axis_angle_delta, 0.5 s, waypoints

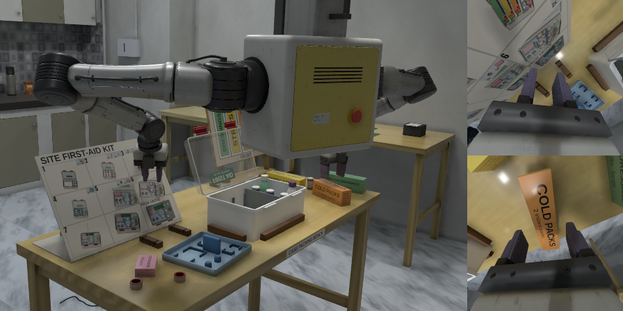R 380 -492 103, 0 0 -100, -5 -100 0, 68. L 423 232 179, 28 -19 -94, -57 -82 0, 30. Base. Camera -896 827 588, 81 -54 -23, -55 -83 3

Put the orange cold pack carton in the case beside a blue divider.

right position: 0.0 0.0 -4.2; rotation: -0.81 -0.27 0.52 0.1; gripper: 6.0
left position: 0.0 0.0 0.0
base: 0.0 0.0 0.0
